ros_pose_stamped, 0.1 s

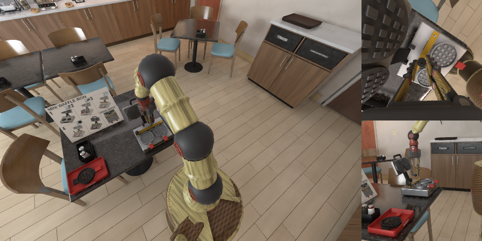R 609 -120 904, 1 1 -100, -94 -33 -1, 25. Camera 31 138 1732, 41 -42 -81, -71 -70 0
pose: {position: {x: 0.6094, y: -0.1200, z: 0.9038}, orientation: {x: -0.815, y: 0.579, z: 0.001, w: 0.006}}
gripper: {position: 0.0248}

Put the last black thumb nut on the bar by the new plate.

pose: {position: {x: 0.5994, y: -0.1763, z: 0.9002}, orientation: {x: -0.905, y: 0.425, z: -0.001, w: 0.001}}
gripper: {position: 0.0168}
